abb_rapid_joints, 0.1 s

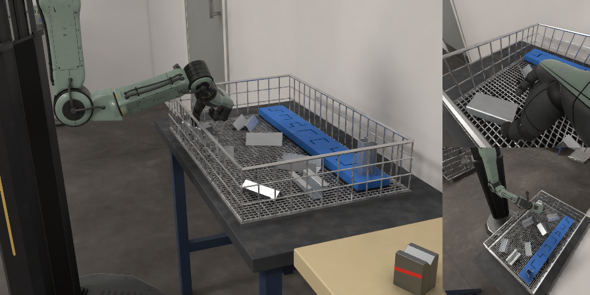R joints -24 -9 112 40 -79 -14, 346 310 74, -39 34 -86, 65 76 0, 41, tips 20 15 149, 20 97 150, 8 52 89, -13 48 79. Torso joints 649. Base. Camera 709 -1371 644, -17 92 -36, 98 17 -4
MoveAbsJ [-24.0,-8.7,112.4,40.1,-78.7,-13.7], vmax, fine, tool0;
g_MoveTo 41.2;
Set_thumb [19.6,14.5,148.8];
Set_index [20.0,97.3,150.4];
Set_middle [8.3,52.4,89.0];
Set_ring [-13.4,48.5,79.4];
Set_torso [649.3];
Set_base [0.0,0.0,0.0];

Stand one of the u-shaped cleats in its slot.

MoveAbsJ [-24.8,-9.0,110.1,39.8,-76.5,-14.7], vmax, fine, tool0;
g_MoveTo 41.1;
Set_thumb [19.6,14.4,148.8];
Set_index [20.1,97.4,150.5];
Set_middle [8.3,52.7,88.7];
Set_ring [-13.4,48.5,79.5];
Set_base [0.2,0.0,0.0];
